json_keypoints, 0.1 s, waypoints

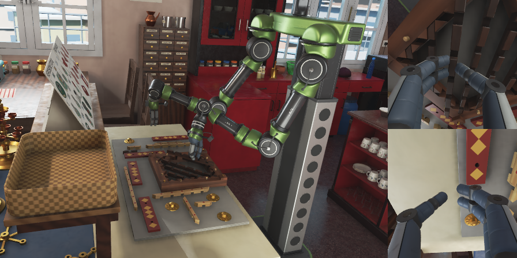R 573 -450 98, 0 0 -100, 0 100 0, 15, tips 0 -17 145, 12 15 146, -12 15 146. L 459 -19 84, -5 -6 -100, 69 72 -7, 6, tips 0 12 144, 12 -11 146, -12 -11 146. Base. Camera 961 1331 808, -31 -87 -37, -95 31 8
{"right": {"points": [573.5, -449.8, 217.7, 573.2, -467.0, 97.7, 573.0, -432.3, 97.7], "thumb": [0.0, -16.6, 145.3], "index": [11.5, 15.4, 146.4], "middle": [-11.5, 15.0, 146.2]}, "left": {"points": [464.2, -12.1, 204.1, 467.8, -9.8, 83.5, 449.7, -28.7, 85.4], "thumb": [0.0, 12.0, 144.3], "index": [11.5, -11.2, 146.3], "middle": [-11.5, -11.5, 146.0]}, "base": [0.0, 0.0, 0.000]}

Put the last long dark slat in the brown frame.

{"right": {"points": [572.9, -449.7, 217.5, 572.5, -466.9, 97.5, 572.6, -432.4, 97.5], "thumb": [0.0, -16.7, 145.2], "index": [11.5, 14.8, 146.0], "middle": [-11.5, 15.3, 146.3]}, "left": {"points": [464.9, -11.3, 199.3, 465.4, -10.8, 78.9, 451.2, -24.8, 80.4], "thumb": [0.0, -4.2, 137.2], "index": [11.5, 3.2, 139.8], "middle": [-11.5, 2.8, 139.7]}, "base": [0.6, -0.3, 0.000]}
